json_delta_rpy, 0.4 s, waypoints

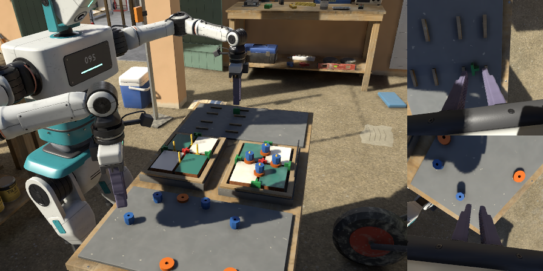R 477 -321 126, 0 0 -100, 60 -80 0, 18. L 474 450 70, 0 0 -100, -22 97 0, 32. Camera 969 -827 659, -40 78 -48, 90 44 -4

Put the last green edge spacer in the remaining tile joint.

{"right": {"position": {"x": 0.0, "y": 0.1, "z": 0.2}}, "left": {"position": {"x": -1.4, "y": -0.5, "z": -34.5}, "rotation": {"roll": 0.1, "pitch": -0.1, "yaw": 0.5}}}
